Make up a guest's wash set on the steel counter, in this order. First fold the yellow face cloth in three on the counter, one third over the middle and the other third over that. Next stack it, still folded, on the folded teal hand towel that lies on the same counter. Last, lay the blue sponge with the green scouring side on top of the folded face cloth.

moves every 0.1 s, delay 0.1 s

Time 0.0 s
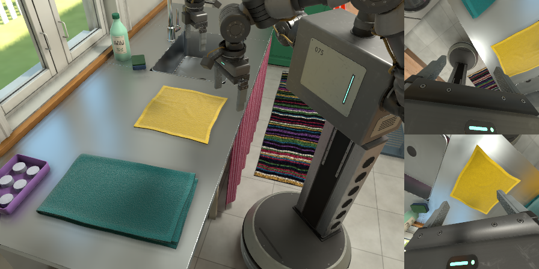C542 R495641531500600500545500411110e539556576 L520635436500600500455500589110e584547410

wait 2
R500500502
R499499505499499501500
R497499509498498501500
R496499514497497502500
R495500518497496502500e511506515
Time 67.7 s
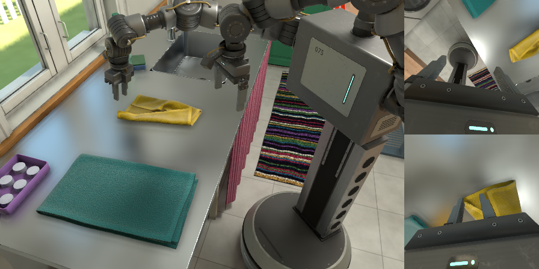C542 R421687508488599499553508585035e489609525 L520635435500600500455500589110e584546410

R500498490
hold
hold
hold
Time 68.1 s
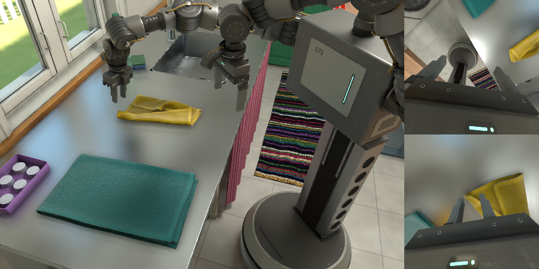C542 R421686506488599499553507585035e489609522 L520635436500600500455500589110e584546410

R500500500497522499494
R500500499494544499500e499507496
R500500500493560499500e499506496
R500500500493562499500e500501498
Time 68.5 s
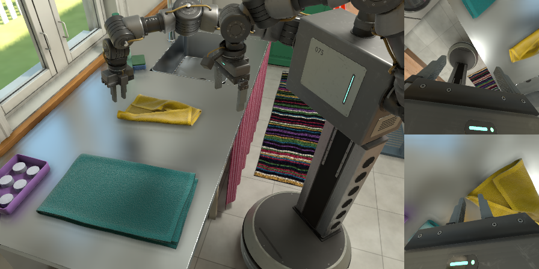C542 R421686505488599498578510561029e489610521 L520635436500600500455500589110e584546410

R501500500493562499500
R501499499493561499500e499500500
R501500500493561499500e499500502
R500502499493557499500e500499501
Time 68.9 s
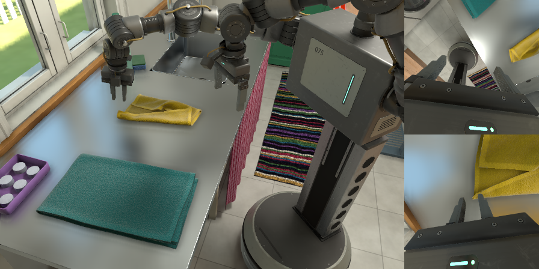C542 R421686506488599499598511485029e489611521 L520634436500600500455500589110e584547410

R499513491495540500500
R499524482497519501500
R499530481499504502500
R499528488
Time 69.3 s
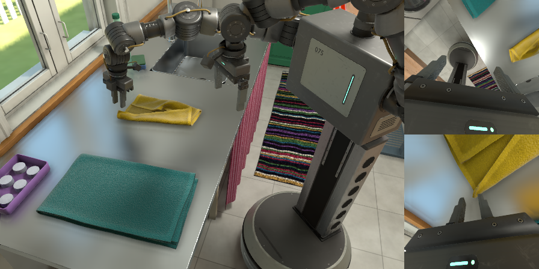C542 R421693501487599498582510443029e488615518 L520635436500600500455500589110e584547410

R500526496
R500522499
R500515500
hold
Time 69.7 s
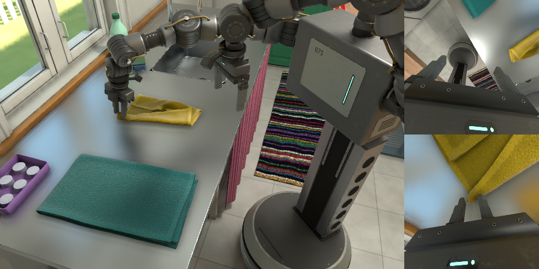C542 R421702500486599498582510443029e488621517 L520635436500600500455500589110e584547410

hold
hold
R500499500500500500470
hold
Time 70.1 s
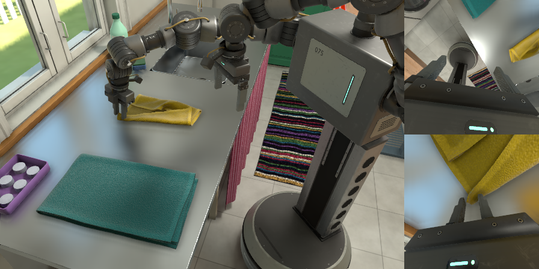C542 R421702499486599498582510443029e488621517 L520635436500600500455500589110e584547410

hold
hold
R501500500
hold
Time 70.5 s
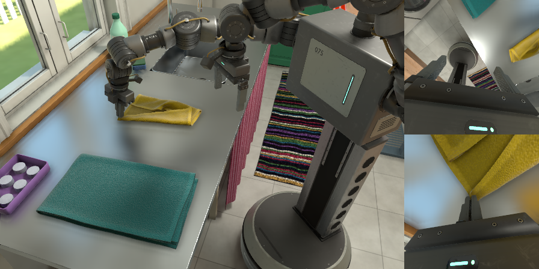C542 R420702500486599498582510443002e488621517 L520635436500600500455500589110e584547410

R501491501
R501475503
R502462508499502500500
R504458515499505500500
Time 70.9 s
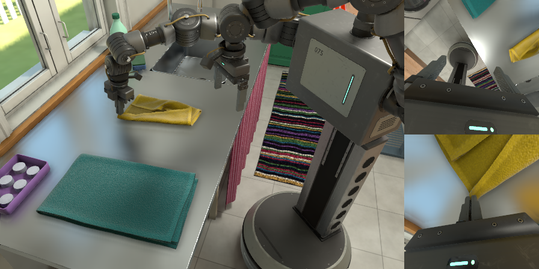C542 R421695501486599498582510443002e488616520 L520635436500600500455500589110e584547410

R506463522499510500500
R506470528498514500500e504474533
R507480534498517499500
R509489540497518499500
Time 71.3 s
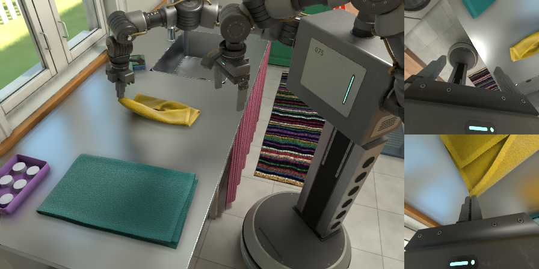C542 R422684509486599498573509433002e489609529 L520635436500600500455500589110e584547410

R510496541498517499500e508494543
R509500538498515500500e508495539
R507502527499511500500
R504501514
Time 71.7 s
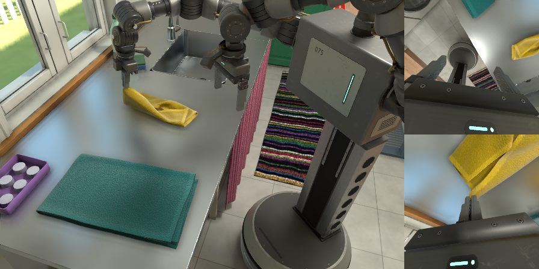C542 R426682523486599498558507419002e492605544 L520635436500600500455500589110e584546410

hold
hold
hold
hold
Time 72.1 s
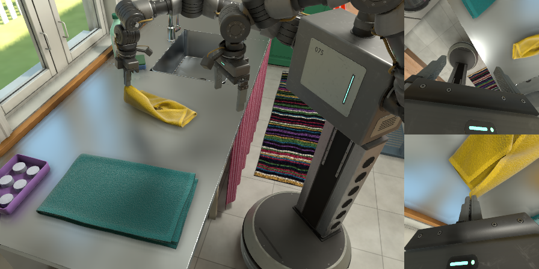C542 R426682525486599498555507417002e493605547 L520635435500600500455500589110e584546410

R497487501
R495474501
R494465505
R498468513e504480497
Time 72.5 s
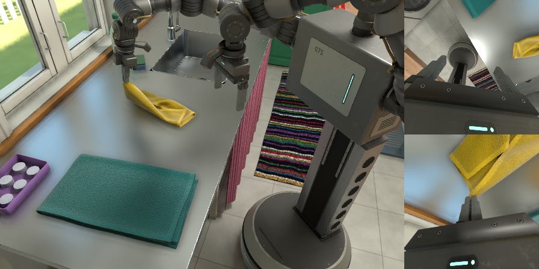C542 R425675526486599498555506417002e493601545 L520635436500600500455500589110e584546410

R504482524e507485513
R509496533e510494529
R511506535e510502534
R509507529e508502527
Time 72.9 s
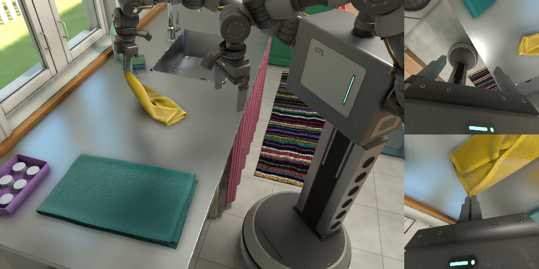C542 R427671535486599498555507417002e495598549 L520635435500600500455500589110e584547410

R506505517
hold
R501499500
hold
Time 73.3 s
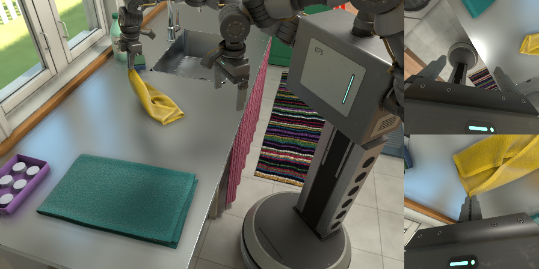C542 R429673541486599498555506417002e497598557 L520635436500600500455500589110e584547410

hold
hold
hold
hold
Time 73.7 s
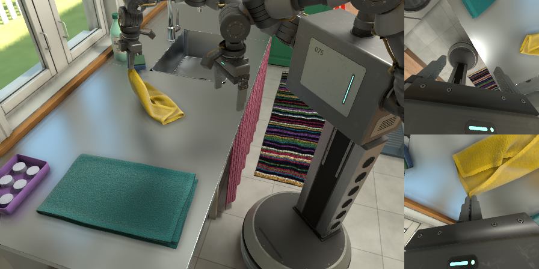C542 R428672541486599498555506417002e497598557 L520635436500600500455500589110e584547410

R500499500
hold
hold
hold
hold
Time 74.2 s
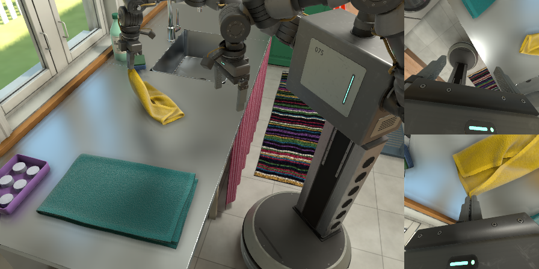C542 R428672541486599498555507417002e497598557 L520635436500600500455500589110e584547410

R508494508
R515491517
R521498525
R523512526
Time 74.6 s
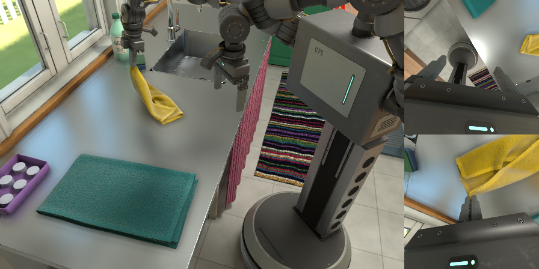C542 R433671546486599498555507417002e501598564 L520635435500600500455500589110e584547410

R521524523
R517529519
R514530515
R512527512
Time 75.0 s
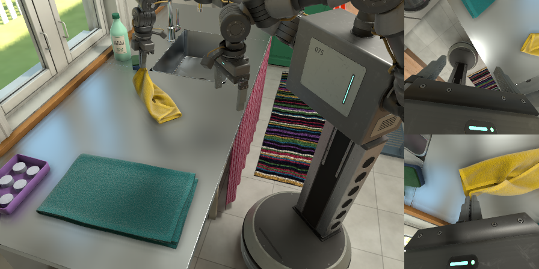C542 R440681554486599498555507417002e506604576 L520635436500600500455500589110e584547410

R508516507
R503506503
hold
R500500499
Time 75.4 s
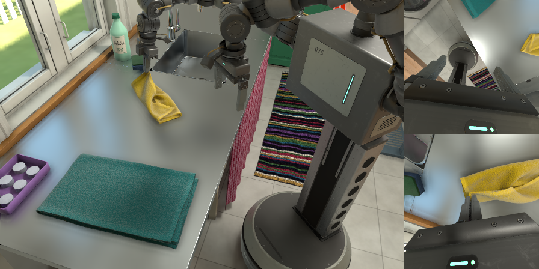C542 R441685556486599498555506417002e507606578 L520634436500600500455500589110e584547410

hold
hold
hold
hold
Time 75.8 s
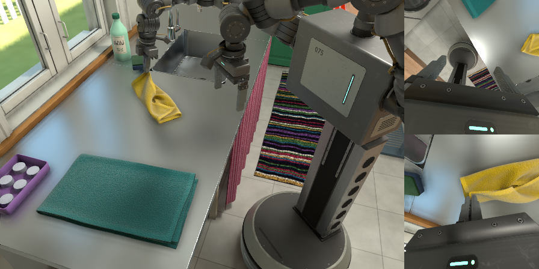C542 R441685556486599498555507417002e507606578 L520635436500600500455500589110e584547410

hold
hold
R500511505
R501522510
R501530514
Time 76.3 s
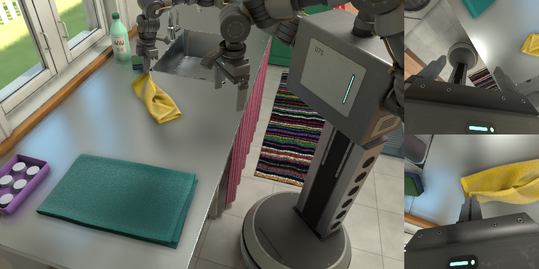C542 R442687557486599498555507417002e507607578 L520635436500600500455500589110e584547410

R499528512e500509502
R498526510e498508499
R497521507500500500528e498510499
R499514504
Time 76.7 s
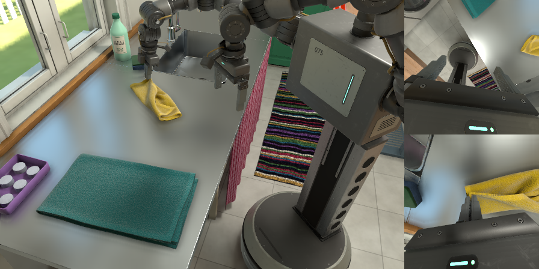C542 R441699561486599498555506417002e506612579 L520635436500600500455500589110e584547410

hold
R500501501
hold
hold
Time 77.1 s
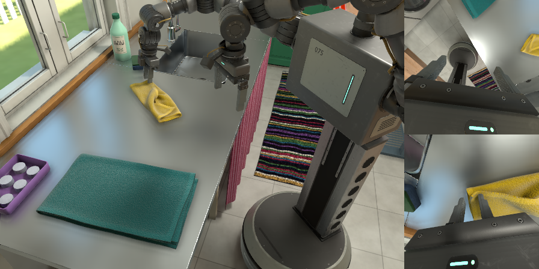C542 R441700562486599498555506417030e506613579 L520635436500600500455500589110e584547410

R500498500
R499493508
R498484515
R500468510
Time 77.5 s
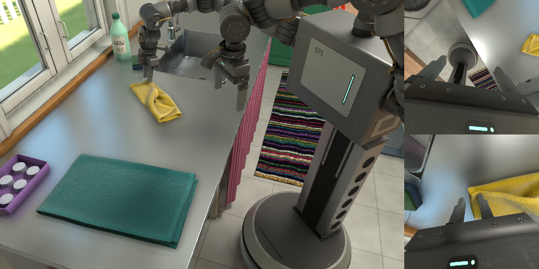C542 R440698565486599498555506417030e507612580 L520635436500600500455500589110e584547410

R505458495
R513461473500498498500
R522474458501496496500
R527487448501495495500e495487490
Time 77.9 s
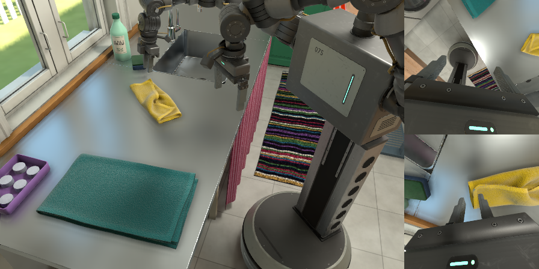C542 R443686560487599498556505418030e508608581 L520635436500600500455500589110e584547410

R528495446501495495500e493487487
R528499446501495495500e492486484
R529501447501495495500e490488481
R529503447501496496500
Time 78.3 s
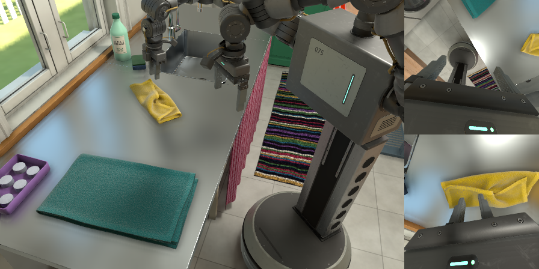C542 R455683538494600499563503422030e505602575 L520635436500600500455500589110e584547410

R530505446500496496500
R530508446500497497500
R529509449500497497500
R525508455500497497500e487497473
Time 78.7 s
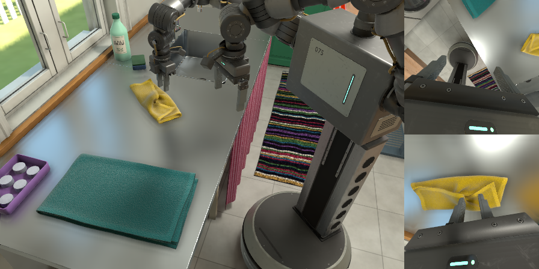C542 R464685520497600500566502424030e502601569 L520635436500600500455500589110e584547410

R520506464
R512503479500499498500
R506502491
hold
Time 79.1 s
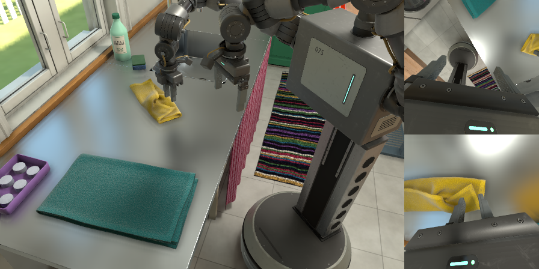C542 R471688508500600501567501426030e498600560 L520635435500600500455500589110e584546410

hold
hold
R500508500499495500500
R499517500500491500500
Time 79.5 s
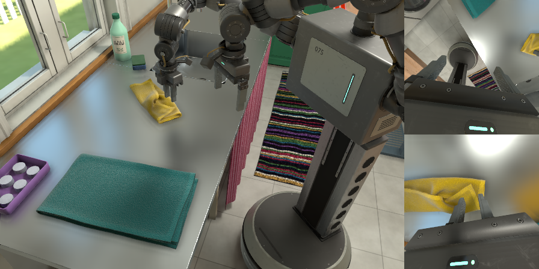C542 R471688508500600500568500426030e498601559 L520635436500600500455500589110e584546410

R499524501500488500500
R499525501500488500500
R500522501500491500500
R500520501
